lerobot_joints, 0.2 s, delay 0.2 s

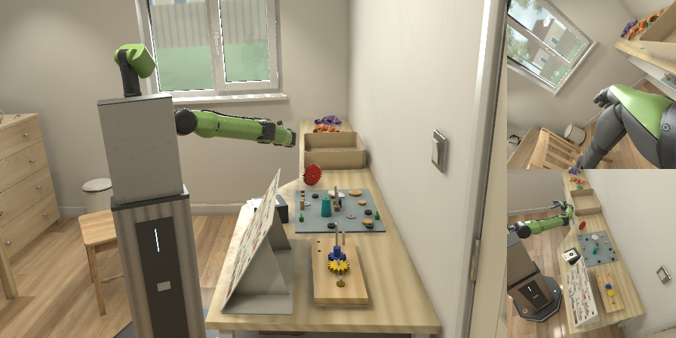R joints -16 77 55 52 165, 469 -590 170, 58 80 -14, 78 -60 -16, 96, tips 15 -19 120, 21 113 120, 4 113 122, -13 114 118. Torso joints 622. Base. Camera -1573 40 737, 91 -27 -32, -30 -95 -6
{"j1.pos": -16.3, "j2.pos": 76.7, "j3.pos": 54.8, "j4.pos": 51.9, "j5.pos": 165.2, "grip.pos": 100, "thumb_x.pos": 15.0, "thumb_y.pos": -18.9, "thumb_z.pos": 119.5, "index_x.pos": 21.2, "index_y.pos": 112.6, "index_z.pos": 120.0, "middle_x.pos": 3.8, "middle_y.pos": 113.2, "middle_z.pos": 121.7, "ring_x.pos": -12.5, "ring_y.pos": 114.1, "ring_z.pos": 117.9, "t1.pos": 621.8, "forward.pos": 0.0, "left.pos": 0.0, "turn_left.pos": 0.0}

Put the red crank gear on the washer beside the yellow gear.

{"j1.pos": -16.3, "j2.pos": 76.7, "j3.pos": 54.4, "j4.pos": 52.3, "j5.pos": 165.3, "grip.pos": 100, "thumb_x.pos": 15.0, "thumb_y.pos": -19.6, "thumb_z.pos": 118.9, "index_x.pos": 21.2, "index_y.pos": 112.7, "index_z.pos": 120.8, "middle_x.pos": 3.9, "middle_y.pos": 113.8, "middle_z.pos": 121.4, "ring_x.pos": -12.6, "ring_y.pos": 114.1, "ring_z.pos": 117.9, "t1.pos": 621.8, "forward.pos": 0.0, "left.pos": 0.0, "turn_left.pos": -12.2}
